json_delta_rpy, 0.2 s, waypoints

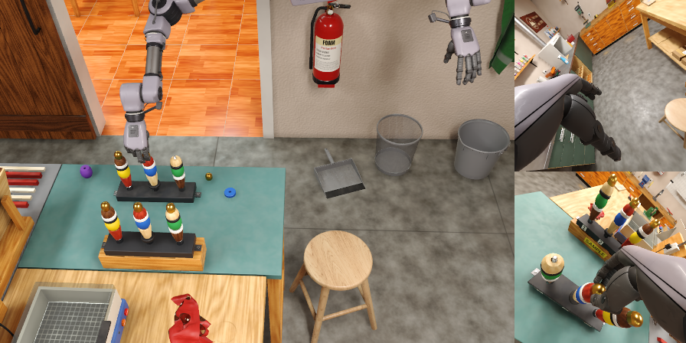R 344 -699 217, -15 3 -99, 97 -18 -15, 19, tips 14 26 124, 22 59 125, 5 62 125, -11 40 62, -27 38 57. L 418 341 434, 0 0 -100, -100 0 0, 96, tips 15 12 123, 26 -105 124, 5 -106 125, -16 -106 122, -40 -102 103. Base. Camera 1669 -508 1482, -67 10 -73, 19 98 -5

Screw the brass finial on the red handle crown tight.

{"right": {"position": {"x": 0.8, "y": -1.7, "z": -0.6}, "rotation": {"roll": -0.3, "pitch": 0.1, "yaw": -11.9}, "grip": 0.05, "thumb": {"thumb_x": 6.4, "thumb_y": 38.4, "thumb_z": -16.5}, "index": {"index_x": -1.5, "index_y": -18.7, "index_z": -7.5}, "middle": {"middle_x": 0.0, "middle_y": -20.6, "middle_z": -10.5}, "ring": {"ring_x": 0.0, "ring_y": 0.0, "ring_z": -2.7}, "little": {"little_x": 0.0, "little_y": 0.0, "little_z": -1.4}}, "left": {"position": {"x": -0.2, "y": -0.2, "z": -0.2}}}
